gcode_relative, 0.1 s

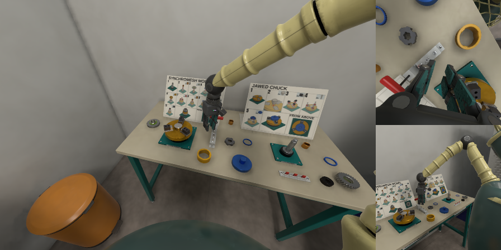R 667 -97 125, 1 0 -100, -34 94 0, 26. Base. Camera 135 3 567, 77 3 -64, 3 -100 0

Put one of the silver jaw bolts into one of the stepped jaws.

G91 G1 X-6.1 Y-9.4 Z-9.4 A-0.2 B0.0 C-8.0 S26.0
